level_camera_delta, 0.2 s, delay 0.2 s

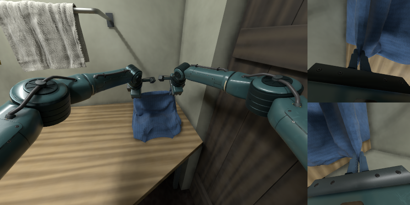R 105 297 639, -11 78 62, -13 -63 76, 6. L -89 301 608, -1 78 62, 1 62 -78, 8. Base. Head -5 30. Camera 1276, 0 50 87, 100 0 0

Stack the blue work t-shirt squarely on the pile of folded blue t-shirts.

R500501501500500500494 L500501501500500500498 B571504501
